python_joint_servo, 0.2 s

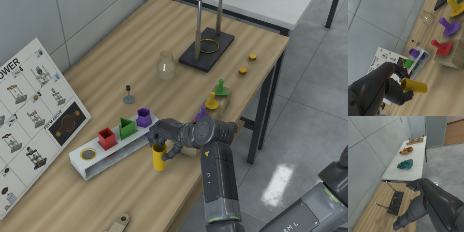R joints 11 134 29 136 -87 80 -9, 381 -303 1202, 77 16 -62, 3 -98 -22, 96, tips 15 -12 123, 21 106 124, 4 106 125, -13 107 122, -28 104 102. L joints 39 47 -43 122 21 -73 22, 507 210 878, 34 25 -91, -87 46 -20, 31, tips 15 -23 124, 24 -69 125, 6 -70 125, -10 -41 58, -21 -41 52. Torso joints 261. Base. Camera 100 854 1800, 34 -60 -72, -87 -50 1
right.servo_j([0.194, 2.345, 0.502, 2.376, -1.515, 1.399, -0.160])
right.gripper.move(0.096)
right.move_thumb(0.015, -0.012, 0.123)
right.move_index(0.021, 0.106, 0.124)
right.move_middle(0.004, 0.106, 0.125)
right.move_ring(-0.013, 0.107, 0.122)
right.move_little(-0.028, 0.104, 0.102)
left.servo_j([0.686, 0.812, -0.758, 2.127, 0.361, -1.271, 0.387])
left.gripper.move(0.031)
left.move_thumb(0.015, -0.023, 0.124)
left.move_index(0.024, -0.069, 0.125)
left.move_middle(0.006, -0.070, 0.125)
left.move_ring(-0.010, -0.041, 0.058)
left.move_little(-0.021, -0.041, 0.052)
torso.move(0.261)
base.move(0.000, 0.000, 0.000)

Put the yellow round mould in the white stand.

left.servo_j([0.689, 0.812, -0.758, 2.130, 0.364, -1.276, 0.387])
left.gripper.move(0.016)
left.move_thumb(0.016, -0.034, 0.122)
left.move_index(0.023, -0.064, 0.124)
left.move_middle(0.006, -0.064, 0.124)
left.move_ring(-0.011, -0.042, 0.056)
left.move_little(-0.021, -0.041, 0.051)
